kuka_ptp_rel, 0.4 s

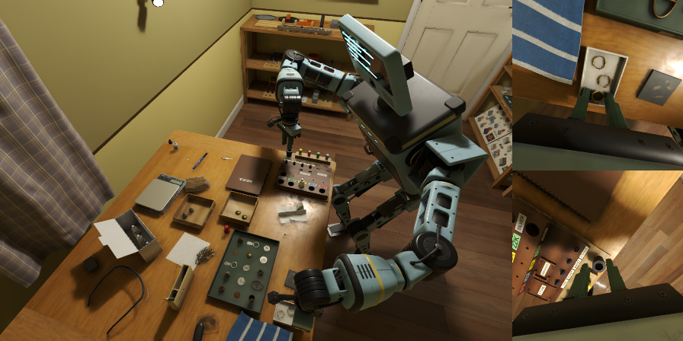R joints 143 41 -100 118 102 -85 61, 454 -157 83, 0 0 -100, 25 -97 0, 30. L joints 123 50 -86 56 87 -90 -26, 632 490 16, 0 1 -100, -52 -85 -1, 28. Torso joints 261. Base. Camera 806 665 843, -17 -67 -72, -97 25 0

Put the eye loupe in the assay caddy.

L: PTP_REL {A1 0.01, A2 -0.32, A3 0.03, A4 -0.49, A5 -0.02, A6 -0.02, A7 -0.18}
L: GRIP(16.2)
